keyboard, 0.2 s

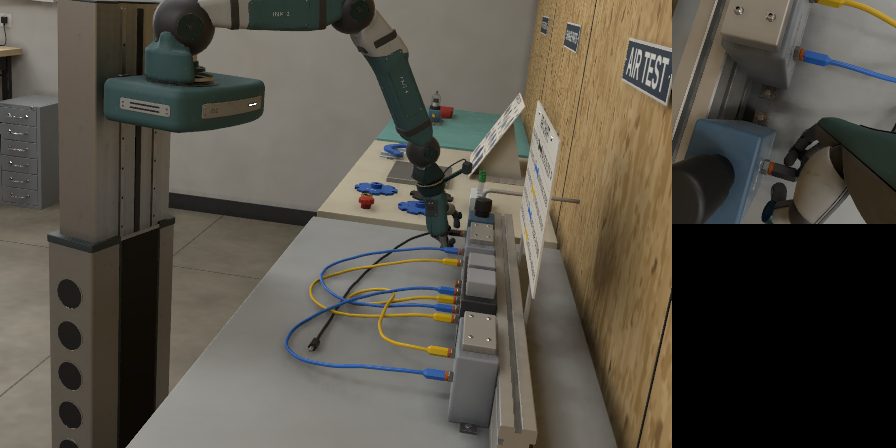R 332 534 1803, 60 55 58, -24 81 -53, 13, tips 16 26 106, 17 67 107, 6 41 68. Base. Camera 582, 2 28 96, 100 -9 0

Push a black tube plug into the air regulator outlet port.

> a1 r1 s1 middle 0 1 2
